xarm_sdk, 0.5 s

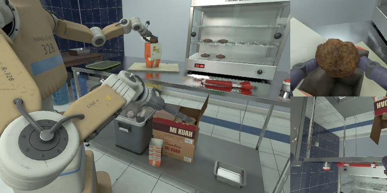R 509 -199 886, 80 20 -56, -24 97 0, 126, tips 0 -75 146, 0 74 147. L 681 567 1080, 68 54 -50, 62 -79 0, 57, tips 0 37 146, 0 -37 146. Camera 257 -680 1171, 26 88 -39, 96 -28 0
right.set_servo_cartesian([508.8, -198.5, 886.0, -179.8, 55.9, -165.9])
right.set_gripper_position(850)
right.move_thumb(0.0, -74.9, 146.3)
right.move_index(0.0, 74.0, 146.8)
left.set_servo_cartesian([680.8, 567.0, 1079.5, -179.9, -60.0, 38.1])
left.set_gripper_position(384)
left.move_thumb(0.0, 36.7, 145.7)
left.move_index(0.0, -36.9, 146.1)

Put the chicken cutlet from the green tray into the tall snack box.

right.set_servo_cartesian([508.8, -198.5, 886.0, -179.9, 55.9, -166.0])
right.move_index(0.0, 73.9, 146.9)
left.set_servo_cartesian([681.2, 567.6, 1079.6, -179.9, -60.0, 38.1])
left.set_gripper_position(496)
left.move_thumb(0.0, 46.4, 145.8)
left.move_index(0.0, -46.4, 146.2)
